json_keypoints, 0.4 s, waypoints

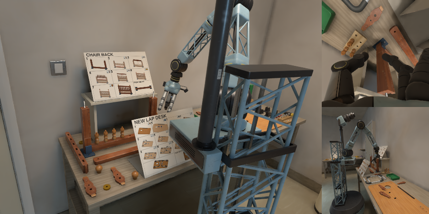R 595 46 969, 11 17 -98, -83 56 1, 37, tips 0 -31 175, 30 125 157, 0 29 178, -30 124 157. Base. Camera -628 640 1469, 85 -38 -35, -39 -92 6
{"arm": {"points": [581.8, 25.9, 1086.2, 618.1, 30.3, 968.4, 571.1, 62.4, 968.9], "thumb": [0.0, -31.1, 175.3], "index": [30.3, 124.5, 157.2], "middle": [0.0, 29.1, 177.6], "ring": [-30.3, 124.3, 157.1]}, "base": [0.0, 0.0, 0.000]}

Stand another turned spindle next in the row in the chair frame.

{"arm": {"points": [683.7, -27.6, 1007.6, 720.6, -17.2, 890.3, 674.0, 16.3, 892.7], "thumb": [0.0, -31.2, 175.3], "index": [30.3, 124.5, 157.4], "middle": [0.0, 29.2, 177.5], "ring": [-30.3, 123.7, 157.9]}}
